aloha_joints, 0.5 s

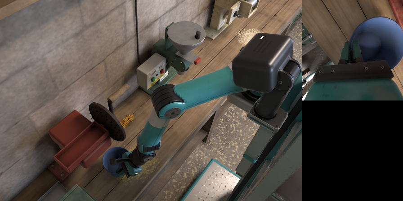R joints -57 91 82 3 -30 169, 532 343 83, 37 47 -80, 90 -40 17, 9. Torso joints 800. Camera 120 643 1237, 39 -47 -79, -77 -64 1
[-0.999, 1.590, 1.427, 0.060, -0.518, 2.948, 0.09, 0.800]

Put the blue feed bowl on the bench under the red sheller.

[-0.996, 1.774, 0.903, 0.032, -0.184, 2.891, 0.00, 0.800]
